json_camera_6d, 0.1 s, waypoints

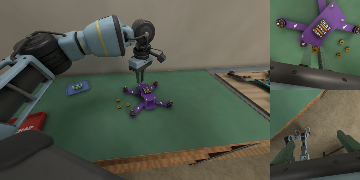R 394 113 136, 0 72 69, 95 22 -24, 110. L 28 -51 456, 1 73 69, -66 52 -54, 17. Base. Head 19 44. Camera 382, 0 -72 -69
{"right": {"position": [0.394, 0.113, 0.136], "rotation": [0.325, -0.652, 0.685, 0.946, 0.225, -0.235], "gripper": 0.110}, "left": {"position": [0.028, -0.051, 0.456], "rotation": [0.747, 0.453, -0.487, -0.665, 0.517, -0.539], "gripper": 0.017}, "base": [0.000, 0.000, 0.000], "head": [0.332, 0.761]}

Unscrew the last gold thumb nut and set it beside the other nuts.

{"right": {"position": [0.394, 0.113, 0.136], "rotation": [0.325, -0.652, 0.685, 0.946, 0.224, -0.236], "gripper": 0.110}, "left": {"position": [0.006, -0.042, 0.447], "rotation": [0.412, 0.622, -0.666, -0.911, 0.286, -0.296], "gripper": 0.012}, "base": [0.000, 0.000, 0.000], "head": [0.320, 0.761]}
